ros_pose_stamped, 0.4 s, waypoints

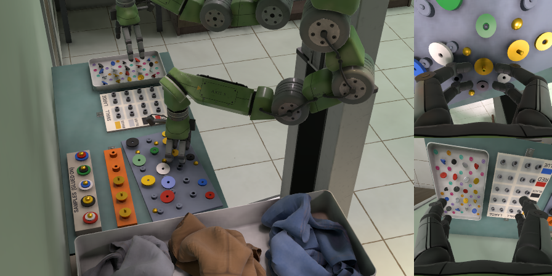R 395 -419 164, 0 0 -100, 0 100 0, 126, tips 18 -74 147, 18 74 147, -18 74 147, -18 -74 147. L 379 -13 14, 0 0 -100, -51 -86 0, 34, tips 18 25 130, 18 -25 130, -18 -25 130, -18 25 130. Base. Camera 803 1208 1174, -30 -70 -65, -92 38 0
right_pose: {position: {x: 0.3950, y: -0.4187, z: 0.1637}, orientation: {x: 0.000, y: -1.000, z: -0.001, w: 0.001}}
right_gripper: {position: 0.1261}
right_thumb: {thumb_x: 0.0184, thumb_y: -0.0739, thumb_z: 0.1467}
right_index: {index_x: 0.0184, index_y: 0.0737, index_z: 0.1467}
right_middle: {middle_x: -0.0184, middle_y: 0.0737, middle_z: 0.1467}
right_ring: {ring_x: -0.0184, ring_y: -0.0737, ring_z: 0.1467}
left_pose: {position: {x: 0.3789, y: -0.0129, z: 0.0142}, orientation: {x: 0.964, y: -0.267, z: 0.002, w: 0.000}}
left_gripper: {position: 0.0343}
left_thumb: {thumb_x: 0.0184, thumb_y: 0.0253, thumb_z: 0.1302}
left_index: {index_x: 0.0184, index_y: -0.0251, index_z: 0.1305}
left_middle: {middle_x: -0.0184, middle_y: -0.0251, middle_z: 0.1304}
left_ring: {ring_x: -0.0184, ring_y: 0.0250, ring_z: 0.1303}
base: {forward: 0.0000, left: 0.0000, turn_left: 0.000}

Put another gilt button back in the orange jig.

right_pose: {position: {x: 0.3948, y: -0.4186, z: 0.1639}, orientation: {x: 0.000, y: -1.000, z: -0.001, w: 0.000}}
right_ring: {ring_x: -0.0184, ring_y: -0.0736, ring_z: 0.1467}
left_pose: {position: {x: 0.3783, y: -0.0134, z: 0.0120}, orientation: {x: 0.964, y: -0.267, z: 0.003, w: 0.001}}
left_gripper: {position: 0.0242}
left_thumb: {thumb_x: 0.0184, thumb_y: 0.0192, thumb_z: 0.1302}
left_index: {index_x: 0.0184, index_y: -0.0201, index_z: 0.1305}
left_middle: {middle_x: -0.0184, middle_y: -0.0201, middle_z: 0.1304}
left_ring: {ring_x: -0.0184, ring_y: 0.0200, ring_z: 0.1303}
base: {forward: 0.0001, left: 0.0000, turn_left: 0.000}
